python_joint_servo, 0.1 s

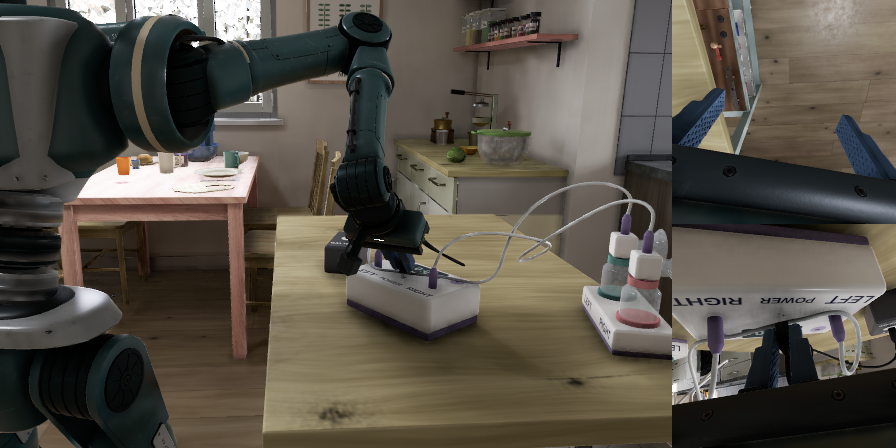R joints 108 39 116 133 -58 -96 -163, 176 -526 95, 68 -21 -70, 28 96 -1, 12. L joints 102 6 -87 88 -78 95 -98, 413 -48 251, 0 0 -100, 0 100 0, 110. Torso joints 446. Base. Camera -712 -595 374, 95 19 -24, 20 -98 1
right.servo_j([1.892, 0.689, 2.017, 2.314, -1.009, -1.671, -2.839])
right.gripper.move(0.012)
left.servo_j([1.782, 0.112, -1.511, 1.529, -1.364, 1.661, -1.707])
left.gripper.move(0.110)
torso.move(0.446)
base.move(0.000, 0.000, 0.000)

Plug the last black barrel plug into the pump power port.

right.servo_j([1.882, 0.695, 2.042, 2.296, -1.005, -1.644, -2.829])
right.gripper.move(0.000)
left.servo_j([1.782, 0.106, -1.511, 1.522, -1.364, 1.663, -1.709])
